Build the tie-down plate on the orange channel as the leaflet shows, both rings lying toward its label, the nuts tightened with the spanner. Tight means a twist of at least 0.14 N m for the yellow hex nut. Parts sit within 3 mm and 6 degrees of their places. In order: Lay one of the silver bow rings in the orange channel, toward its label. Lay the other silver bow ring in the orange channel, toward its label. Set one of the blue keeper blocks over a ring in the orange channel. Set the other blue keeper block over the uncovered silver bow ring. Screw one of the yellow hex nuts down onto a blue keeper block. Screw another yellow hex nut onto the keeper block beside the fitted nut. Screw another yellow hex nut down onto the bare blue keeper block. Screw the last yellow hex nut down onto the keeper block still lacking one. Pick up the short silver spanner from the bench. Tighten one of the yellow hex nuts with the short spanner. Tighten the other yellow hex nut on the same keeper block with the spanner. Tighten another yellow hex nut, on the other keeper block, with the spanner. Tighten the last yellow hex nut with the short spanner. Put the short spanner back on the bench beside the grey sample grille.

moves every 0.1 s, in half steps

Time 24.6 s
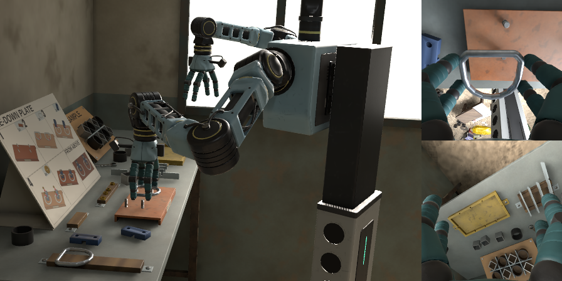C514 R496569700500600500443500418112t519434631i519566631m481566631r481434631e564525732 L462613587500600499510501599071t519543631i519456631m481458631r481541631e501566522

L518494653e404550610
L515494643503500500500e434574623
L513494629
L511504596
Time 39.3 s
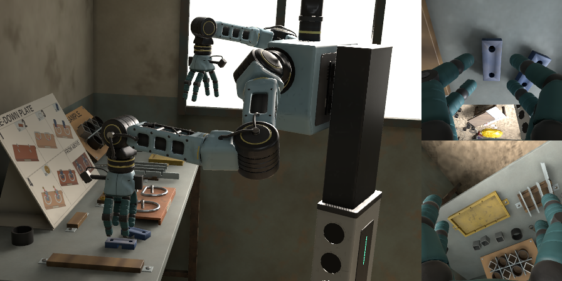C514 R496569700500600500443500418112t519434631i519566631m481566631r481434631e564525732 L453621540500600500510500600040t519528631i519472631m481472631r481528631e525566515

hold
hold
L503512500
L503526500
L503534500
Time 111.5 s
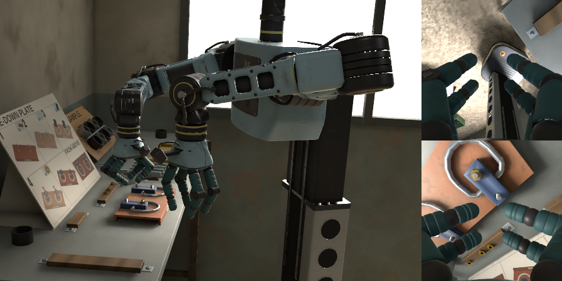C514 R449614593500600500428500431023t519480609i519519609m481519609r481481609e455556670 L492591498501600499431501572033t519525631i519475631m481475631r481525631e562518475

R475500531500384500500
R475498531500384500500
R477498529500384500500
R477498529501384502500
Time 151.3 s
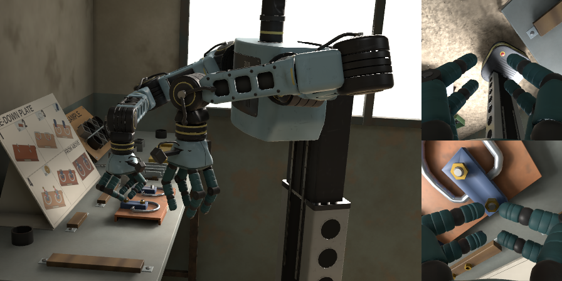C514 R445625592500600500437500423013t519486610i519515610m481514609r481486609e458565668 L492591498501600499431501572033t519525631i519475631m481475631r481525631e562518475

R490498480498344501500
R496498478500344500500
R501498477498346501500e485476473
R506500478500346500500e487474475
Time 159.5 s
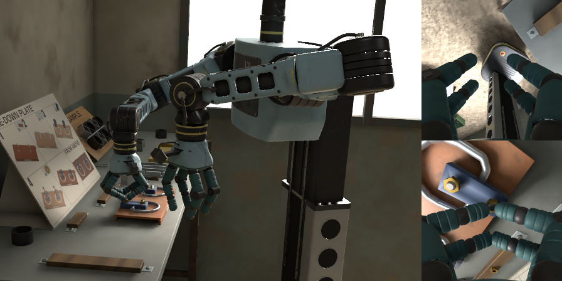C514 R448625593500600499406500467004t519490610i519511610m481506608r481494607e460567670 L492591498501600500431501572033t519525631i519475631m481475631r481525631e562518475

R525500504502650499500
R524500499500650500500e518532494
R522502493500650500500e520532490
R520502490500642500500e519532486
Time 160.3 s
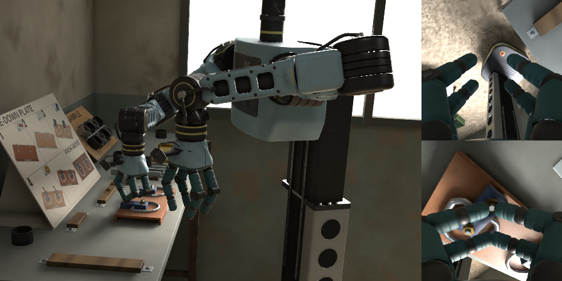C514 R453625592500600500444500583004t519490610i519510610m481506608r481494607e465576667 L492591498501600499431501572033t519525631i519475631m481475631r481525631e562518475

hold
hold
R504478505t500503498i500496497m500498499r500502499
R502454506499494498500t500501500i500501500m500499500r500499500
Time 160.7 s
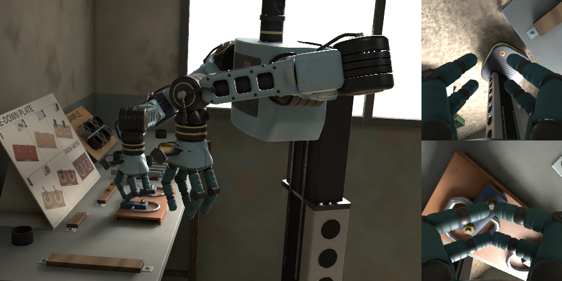C514 R453624592500600500445500583000t519492609i519508609m481506608r481494607e465576667 L492591498501600499431501572033t519525631i519475631m481475631r481525631e562518475

R496436515499476498500t500497500i500503500m500504500r500497500
R486438525500452500500t500488501i500512501m500513501r500488501
R480458537500424500500t500489500
R474476546500406500500
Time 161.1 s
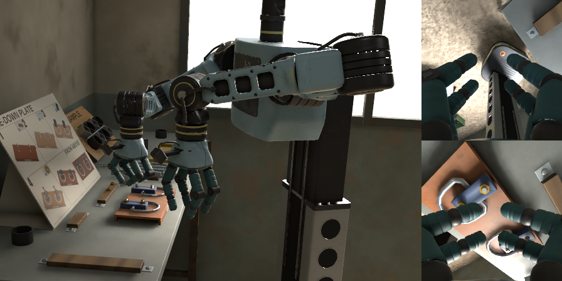C514 R451615595500600500427500569018t519483610i519517610m481515609r481485608e462571670 L492591498501600499431501572033t519525631i519475631m481475631r481525631e562518475

R472492553500394500500m500505500r500495500
R471498556500390500500
R471500556500390500500e499462550
R471500556500390500500
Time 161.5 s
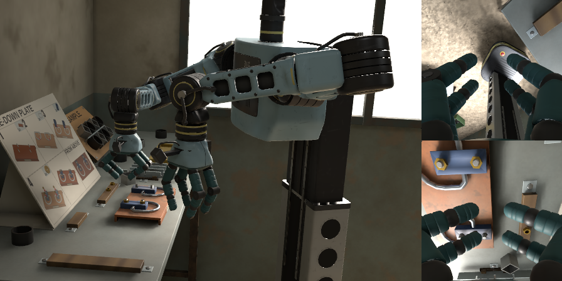C514 R446614605500600500400500506024t519480609i519520610m481519609r481481609e462566679 L492591498501600499431501572033t519525631i519475631m481475631r481525631e562518475

R470500554500390500500
R470498554500390500500
R471498556500388500500
R471498556500388500500
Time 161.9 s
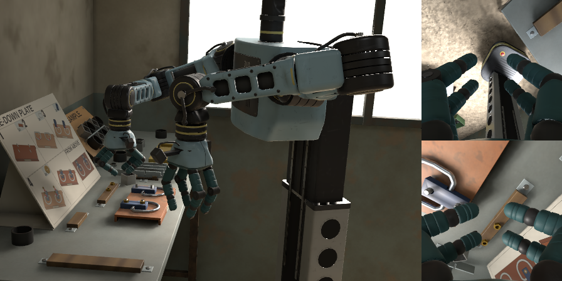C514 R441614612500600499412500452024t519480609i519520610m481520609r481481609e463560686 L492591498501600499431501572033t519525631i519475631m481475631r481525631e562518475

R473500555500390500500
R472504550501394502500
R478522544501412502500
R484542532501434502500
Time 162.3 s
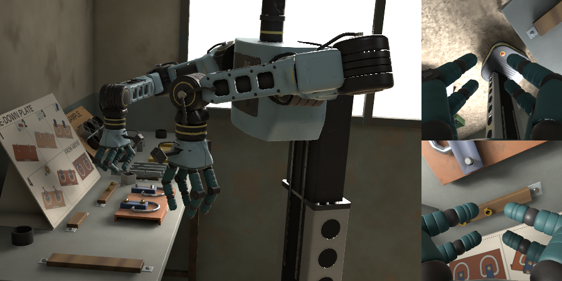C514 R436616621500600500459500409024t519480609i519520610m481520609r481481609e466557692 L492591498501600499431501572033t519525631i519475631m481475631r481525631e562518475

R491552522500460500500
R497548510
R501532504
hold
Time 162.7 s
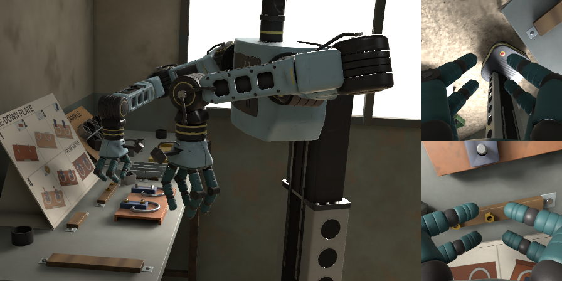C514 R435624623500600500471500404024t519480609i519520610m481520609r481481609e467559692 L492591498501600499431501572033t519525631i519475631m481475631r481525631e562518475

hold
hold
hold
R502516503
R505532504e500504497
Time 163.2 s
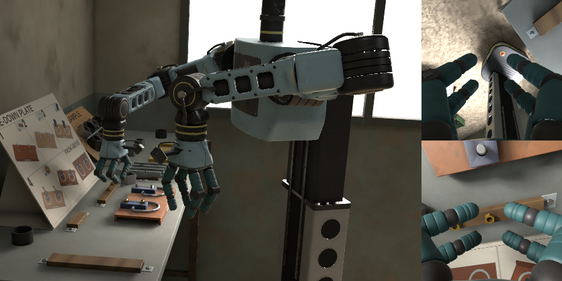C514 R435624623500600500471500404024t519480609i519520610m481520609r481481609e467559692 L492591498501600499431501572033t519525631i519475631m481475631r481525631e562518475

R506542505
R505540504
R502526503
hold
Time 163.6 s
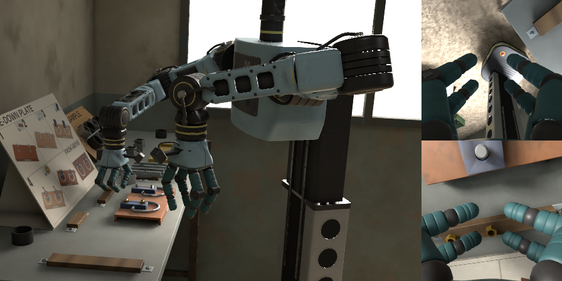C514 R436631624500600500471500404024t519480609i519520610m481520609r481481609e467561692 L492591498501600499431501572033t519525631i519475631m481475631r481525631e562518475

hold
hold
hold
Rt500505499i500494499m500495500r500504500
hold
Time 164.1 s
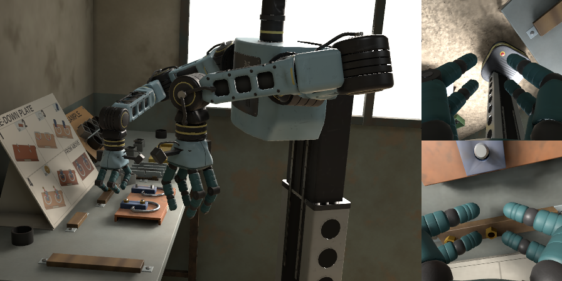C514 R436631624500600500471500404019t519482609i519518609m481518609r481482608e467561692 L492591498501600499431501572033t519525631i519475631m481475631r481525631e562518475

Rt500505500m500495500r500504501
Rt500505500i500495500m500495500r500504501
Rt500505500i500495500m500495500r500505500
Rt500505500i500495500m500495500r500505500
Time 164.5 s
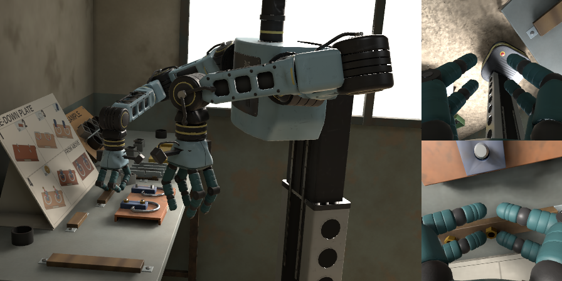C514 R436631624500600500471500404007t519488609i519512609m481512609r481487609e467561692 L492591498501600499431501572033t519525631i519475631m481475631r481525631e562518475

Rt500505500i500495500m500495500r500505500
Rt500505500i500495500m500495500r500505500
Rt500505500i500495500m500501500r500499500
Rt500500499i500500499m500499500r500501500
Rt500500499i500498498m500497498r500503498
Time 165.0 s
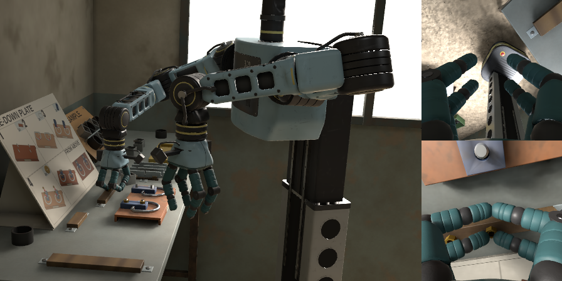C514 R436631624500600500471500404000t519493609i519507609m481509609r481490609e467561692 L492591498501600499431501572033t519525631i519475631m481475631r481525631e562518475

Rt500501499m500496499r500504499
Rt500502499i500496498m500495498r500505498
Rt500503499i500495498m500494497r500506497
Rt500501499i500498499m500496498r500504498
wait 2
R501494502t500501500
R501482502
R501458502
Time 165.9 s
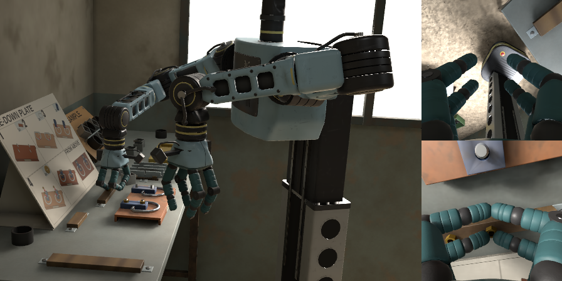C514 R436630624500600500471500404000t519493609i519506608m481509610r481490610e467560692 L492591498501600499431501572033t519525631i519475631m481475631r481525631e562518475

R503434500500498500500
R508420501500486500500
R514416499500466500500
R523440501500438500500
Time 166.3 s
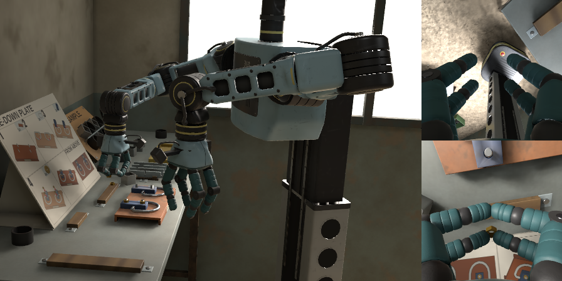C514 R436620624500600499475499403000t519493609i519506608m481509610r481490610e467556694 L492591498501600499431501572033t519525631i519475631m481475631r481525631e562518475

R529466499500412500500
R534488500502396499500
R536496498502390499500
R537498500502388499500
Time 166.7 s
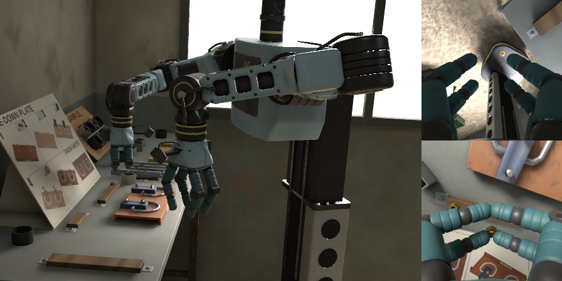C514 R441614623500600500523500403000t519493609i519506608m481509610r481490610e467554695 L492591498501600499431501572033t519525631i519475631m481475631r481525631e562518475

R539500499500388500500t500501499i500499499e500486507
R539500499500388500500
R538500497500388500500
R536498498500388500500
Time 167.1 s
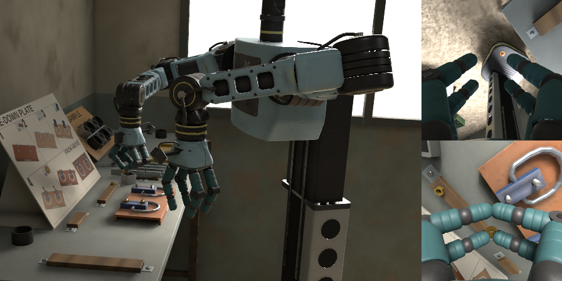C514 R448614623500600500582500443000t519494609i519507609m481509610r481490610e468552697 L492591498501600499431501572033t519525631i519475631m481475631r481525631e562518475

R536498498500388500500
R537500500500386500500
R539500499502386499500i500498499
R537500500502388499500
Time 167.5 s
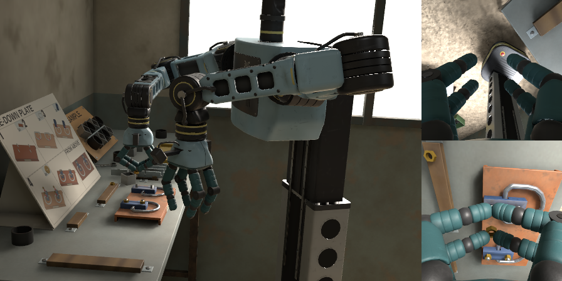C514 R453614622500600500600500505000t519494609i519507609m481509610r481490610e468552697 L492591498501600499431501572033t519525631i519475631m481475631r481525631e562518475

R536500498502390499500
R533506498500400500500
R529516499500414500500
R520528500500444500500
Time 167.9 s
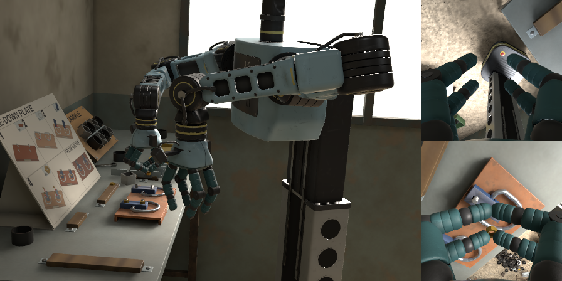C514 R459615622500600501580500560000t519493609i519507609m481509610r481490610e468552697 L492591498501600499431501572033t519525631i519475631m481475631r481525631e562518475

R511536502500470500500
R504528502
hold
hold
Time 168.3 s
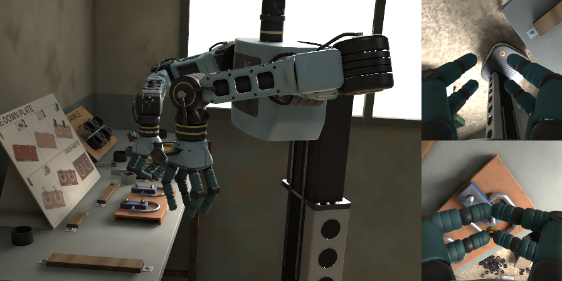C514 R460620622500600501572500570000t519493609i519507609m481509610r481490610e468554697 L492591498501600499431501572033t519525631i519475631m481475631r481525631e562518475

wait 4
Ri500499499
R503500500
hold
R504504502499500498500i500498499
R502512503
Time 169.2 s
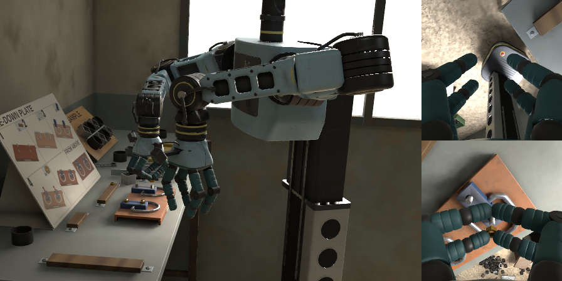C514 R460621622500600500572500570000t519493609i519507608m481509610r481490610e468554697 L492591498501600499431501572033t519525631i519475631m481475631r481525631e562518475

R502518503
R502518503
R503514500
R503512500
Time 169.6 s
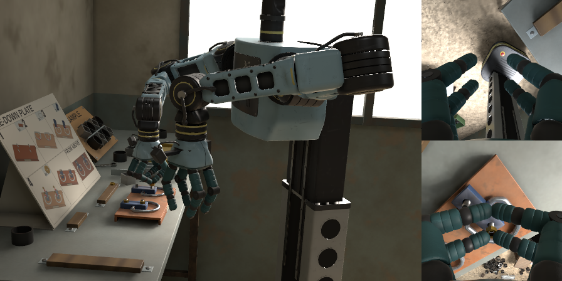C514 R460623622500600500572500570000t519493609i519507609m481509610r481490610e469555697 L492591498501600499431501572033t519525631i519475631m481475631r481525631e562518475

R501510502
hold
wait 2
R501502502
hold
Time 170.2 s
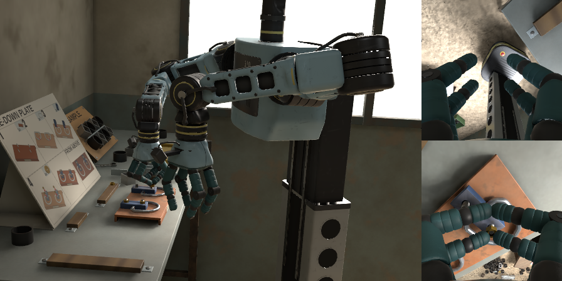C514 R460624622500600500572500570000t519493609i519507609m481509610r481490609e469555697 L492591498501600499431501572033t519525631i519475631m481475631r481525631e562518475

R504502502500508500500
R509500506500550500500e504500505
R516500508500598500500e507500510
R522500509500634500500
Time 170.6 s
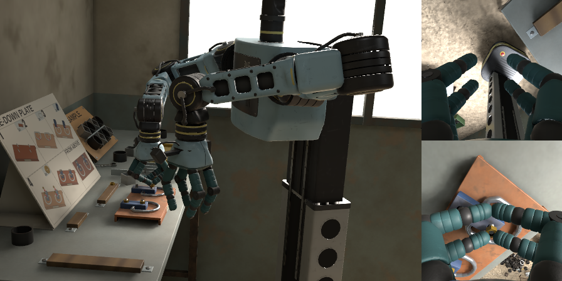C514 R461624623500600500586500551000t519493609i519507609m481509610r481490609e469555698 L492591498501600499431501572033t519525631i519475631m481475631r481525631e562518475

R525500507500648500500
R526500501502652499500
R525500497502654499500
R523500491502654499500
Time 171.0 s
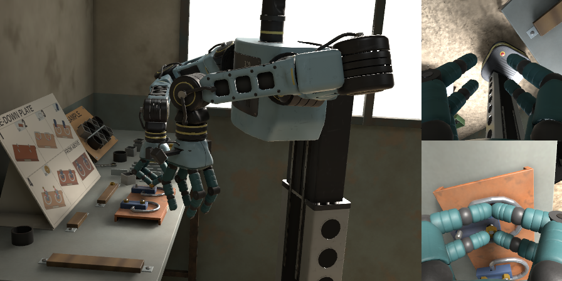C514 R465624623500600500591500458000t519493609i519507609m481509610r481490610e471557699 L492591498501600499431501572033t519525631i519475631m481475631r481525631e562518475

R521500487500654500500
R517500483500654500500
R513500481500654500500i500499499
R506500478499656498500e499528478
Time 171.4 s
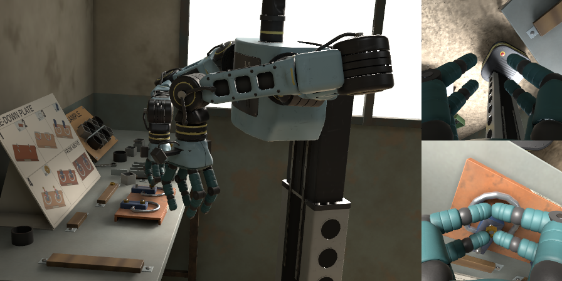C514 R468624620500600500525500403000t519493609i519507609m481509610r481490610e472562696 L492591498501600499431501572033t519525631i519475631m481475631r481525631e562518475

R502500479499656498500e499528478
R496500478500656500500i500498499e499528478
R493500480500654500500
R487500482500654500500
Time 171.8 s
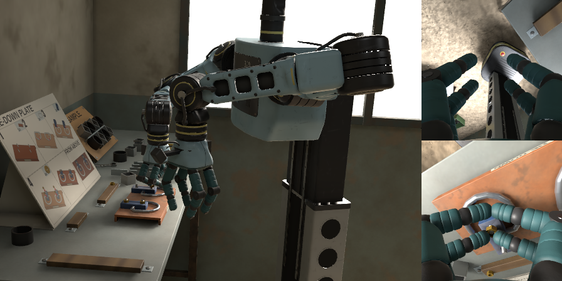C514 R467624616500600500449500414000t519493609i519507608m481509610r481490610e472567693 L492591498501600499431501572033t519525631i519475631m481475631r481525631e562518475

R483500487500654500500
R481500491498654501500
R479500495498654501500
R478500501498654501500
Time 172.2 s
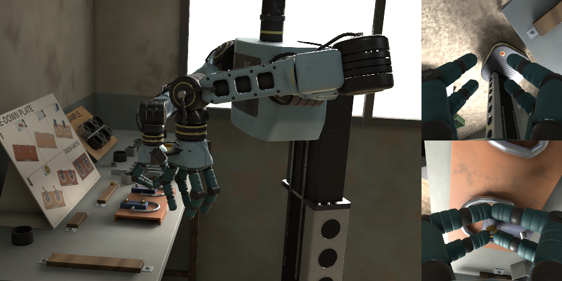C514 R463624614501600500400501496000t519493609i519507609m481509610r481490610e474573690 L492591498501600499431501572033t519525631i519475631m481475631r481525631e562518475

R479500508500654500500e516520498
R481500511500654500500e517518500
R483500515501646502500
R489500513501606502500
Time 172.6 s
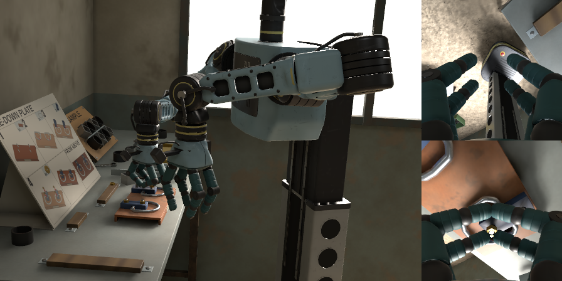C514 R460624616501600500432501573000t519493609i519507609m481509610r481490610e477576690 L492591498501600499431501572033t519525631i519475631m481475631r481525631e562518475

R496500508501558502500
hold
hold
hold
hold
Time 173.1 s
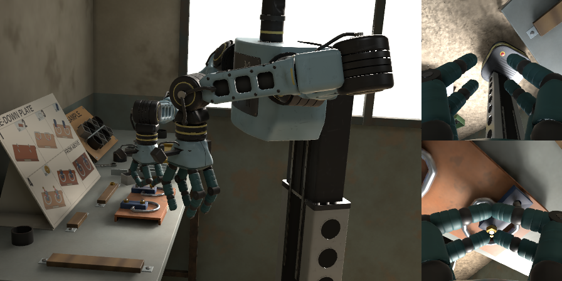C514 R459624616500600500445500583000t519493609i519507609m481509610r481490610e478577690 L492591498501600499431501572033t519525631i519475631m481475631r481525631e562518475

R503500500500490500500i500499499m500497498r500503498
R503498498500474500500t500497500i500503500m500500498r500500499
R510498493500434500500t500494500i500506500m500504499r500497499
R515498489498392501500t500493500i500507500m500505499r500496499
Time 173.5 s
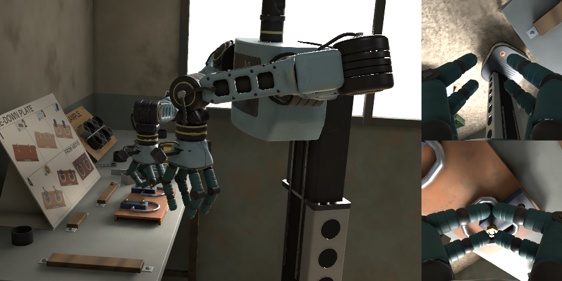C514 R460624615500600500428500569004t519490609i519510609m481511609r481489609e477577690 L492591498501600499431501572033t519525631i519475631m481475631r481525631e562518475

R520498490498362501500m500505500r500496500
R525500494500350500500m500503500
R526500498500346500500m500501500
R525498504499344498500e480468510
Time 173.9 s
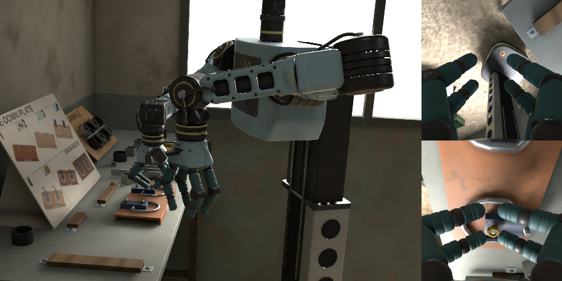C514 R464624614500600500400500491012t519486609i519514609m481515609r481486609e474574690 L492591498501600499431501572033t519525631i519475631m481475631r481525631e562518475

R523498511499344498500
R522498513499344498500
R519500519500346500500
R515500521500346500500
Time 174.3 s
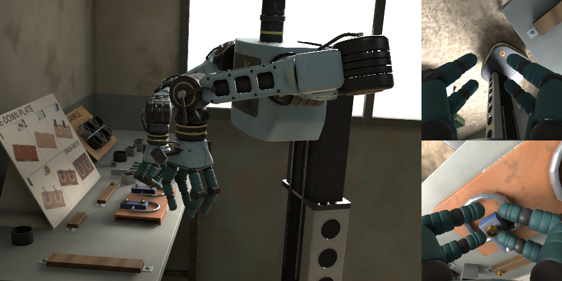C514 R467624616500600500445500417012t519486609i519514609m481515609r481486609e472568692 L492591498501600499431501572033t519525631i519475631m481475631r481525631e562518475

R511500525500344500500
R505500526500344500500
R499498526500344500500
R493500525500344500500
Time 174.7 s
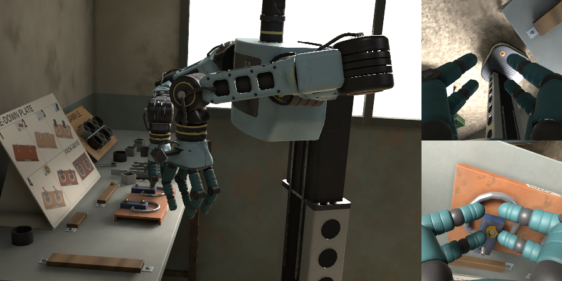C514 R468624620500600499531500405012t519486609i519514609m481515609r481486609e472563696 L492591498501600499431501572033t519525631i519475631m481475631r481525631e562518475

R489498523500344500500e495464514
R484500519500344500500
R482500516500346500500
R480500510500344500500
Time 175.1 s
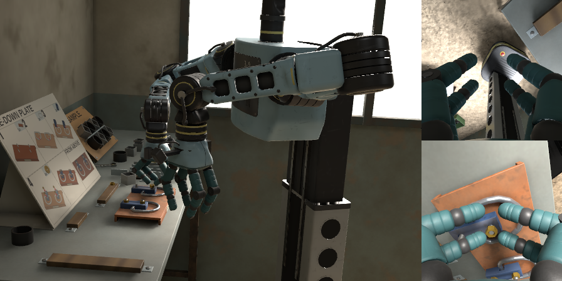C514 R465624623501600499594499465012t519486609i519514609m481515609r481486609e471558699 L492591498501600499431501572033t519525631i519475631m481475631r481525631e562518475

R476500505500344500500
R478500501500352500500
R484500499498394501500
R492498499500442503500
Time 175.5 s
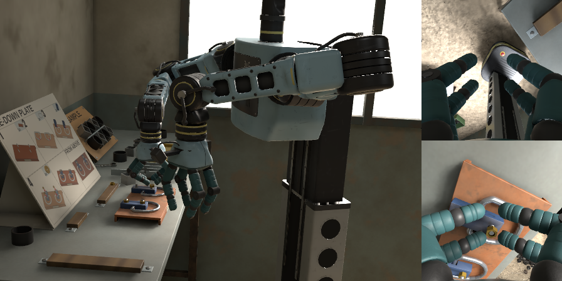C514 R461624623501600500592499539012t519486609i519514609m481515609r481486609e470555698 L492591498501600499431501572033t519525631i519475631m481475631r481525631e562518475

hold
R501500502
hold
hold
hold
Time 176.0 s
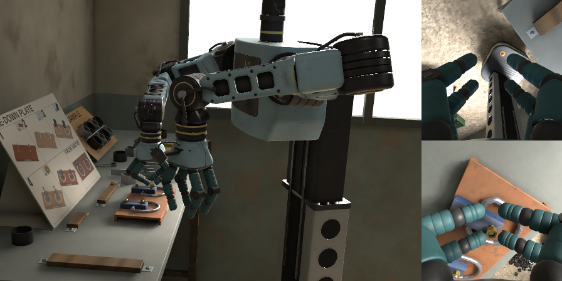C514 R461624623500600500590500543012t519486609i519514609m481515609r481486609e470555698 L492591498501600499431501572033t519525631i519475631m481475631r481525631e562518475

R504498502500510500500t500505500i500495500m500495500r500505500
R505498504500526500500
R512498503500568500500m500495500r500505500
R518500504500608500500t500505500i500495500m500495500r500505500
